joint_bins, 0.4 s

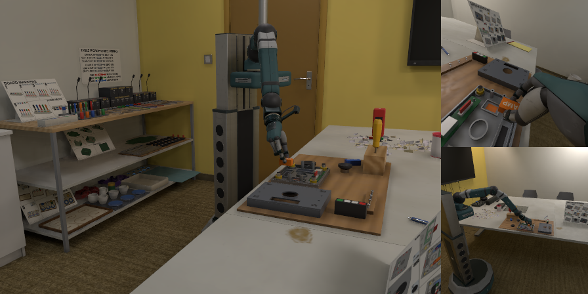R joints 43 74 68 -7 37, 620 -474 86, 40 12 -91, 32 -95 2, 10, tips 15 29 124, 17 64 126, 6 45 63. Torso joints 737. Base. Camera 1392 -1468 416, -72 65 -22, 67 74 -1

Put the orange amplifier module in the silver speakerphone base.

119 159 76 149 129 0 128 128 128 128 128 128 128 128 128 128 128 128 128
